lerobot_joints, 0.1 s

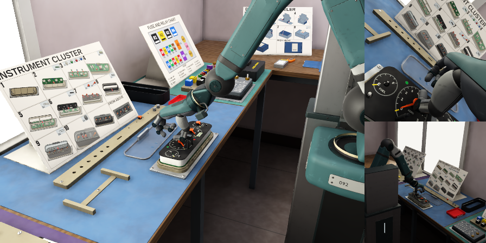R joints 90 19 133 -17 0, 78 -486 51, 0 -14 -99, 1 -99 14, 11, tips 16 28 106, 17 65 108, 6 43 74. Torso joints 506. Base. Camera 832 -96 514, -82 -38 -43, -42 91 -1
{"j1.pos": 89.6, "j2.pos": 18.9, "j3.pos": 132.8, "j4.pos": -16.6, "j5.pos": 0.0, "grip.pos": 12, "thumb_x.pos": 16.2, "thumb_y.pos": 28.2, "thumb_z.pos": 105.6, "index_x.pos": 17.4, "index_y.pos": 65.3, "index_z.pos": 107.7, "middle_x.pos": 6.4, "middle_y.pos": 43.5, "middle_z.pos": 73.8, "t1.pos": 505.9, "forward.pos": 0.0, "left.pos": 0.0, "turn_left.pos": 0.0}

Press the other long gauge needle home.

{"j1.pos": 89.5, "j2.pos": 20.5, "j3.pos": 132.8, "j4.pos": -18.1, "j5.pos": 0.1, "grip.pos": 12, "thumb_x.pos": 17.8, "thumb_y.pos": 29.0, "thumb_z.pos": 106.4, "index_x.pos": 17.4, "index_y.pos": 65.8, "index_z.pos": 107.7, "middle_x.pos": 6.4, "middle_y.pos": 43.6, "middle_z.pos": 73.7, "t1.pos": 505.2, "forward.pos": 0.0, "left.pos": 0.0, "turn_left.pos": 0.0}
